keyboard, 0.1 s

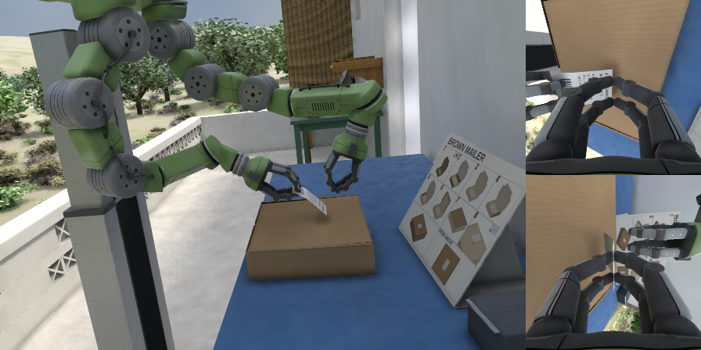R 46 373 1178, 86 49 -9, 49 -87 -5, 0, tips 18 -5 146, 18 6 146, -18 6 146, -18 -5 145. L 157 378 1186, -40 91 4, 91 41 -9, 0, tips 18 6 146, 18 -7 146, -18 -5 146, -18 8 146. Base. Camera 544, -3 26 96, 99 12 0

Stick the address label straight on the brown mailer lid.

-
